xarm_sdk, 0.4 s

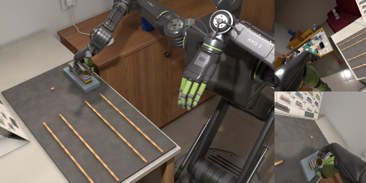R 300 -531 927, -1 0 -100, 37 -93 0, 36, tips 15 21 125, 24 72 125, 6 72 125, -10 41 65, -21 39 58. L 366 91 1190, 0 0 -100, -100 0 0, 96, tips 15 12 123, 21 -106 124, 4 -106 125, -13 -107 122, -28 -104 102. Base. Camera 1082 577 1945, -53 -54 -65, -67 74 -6
right.set_servo_cartesian([300.3, -531.0, 927.1, -179.7, 0.7, 21.7])
right.set_gripper_position(316)
right.move_thumb(15.1, 21.4, 124.6)
right.move_index(24.0, 71.9, 125.0)
right.move_middle(6.3, 72.2, 124.8)
right.move_ring(-9.8, 40.6, 65.3)
right.move_little(-21.2, 39.5, 58.4)
left.set_servo_cartesian([365.5, 91.3, 1190.0, 179.9, 0.1, -89.9])
left.set_gripper_position(850)
left.move_thumb(15.0, 12.0, 123.1)
left.move_index(21.1, -105.7, 124.2)
left.move_middle(4.0, -106.2, 125.3)
left.move_ring(-12.5, -106.9, 121.5)
left.move_little(-28.1, -104.4, 102.2)
base.move(0.0, 0.0, 0.0)

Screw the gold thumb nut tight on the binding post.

right.set_servo_cartesian([298.2, -530.6, 926.4, -179.1, 0.2, 61.0])
right.set_gripper_position(320)
right.move_thumb(15.1, 21.5, 124.7)
right.move_index(24.0, 72.0, 125.0)
right.move_middle(6.3, 72.3, 124.7)
right.move_ring(-9.8, 40.7, 66.3)
right.move_little(-21.3, 39.4, 59.9)
left.set_servo_cartesian([364.2, 91.4, 1190.4, 179.9, 0.1, -89.9])
base.move(0.1, 0.0, 0.0)
